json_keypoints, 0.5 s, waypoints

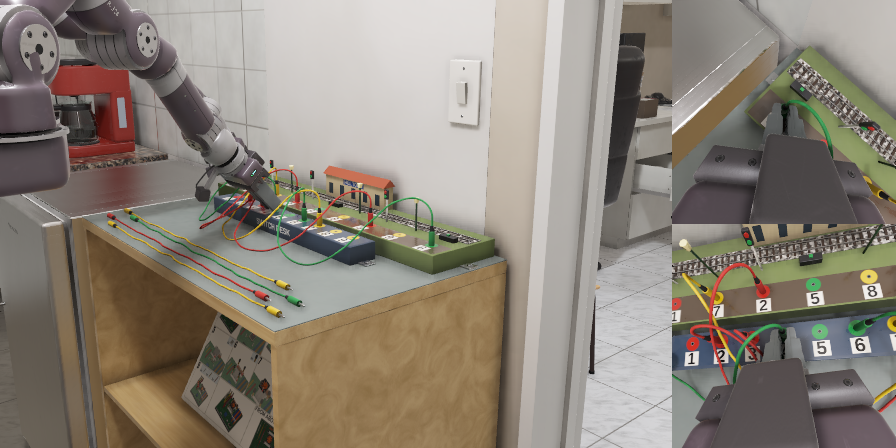R 593 55 56, 68 5 -73, 7 -100 0, 9. L 672 329 57, 56 37 -74, 55 -83 -1, 10. Base. Camera -167 -1174 408, 58 77 -27, 80 -61 -1
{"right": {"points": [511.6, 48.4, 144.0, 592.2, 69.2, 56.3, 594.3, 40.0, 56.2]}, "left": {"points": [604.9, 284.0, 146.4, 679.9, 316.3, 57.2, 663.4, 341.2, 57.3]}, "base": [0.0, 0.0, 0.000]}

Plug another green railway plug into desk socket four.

{"right": {"points": [512.2, 48.3, 142.4, 592.1, 64.4, 53.8, 593.6, 44.5, 53.8]}, "left": {"points": [604.8, 284.8, 143.8, 676.6, 320.3, 53.8, 665.4, 337.2, 53.9]}, "base": [-0.1, -0.2, 0.000]}
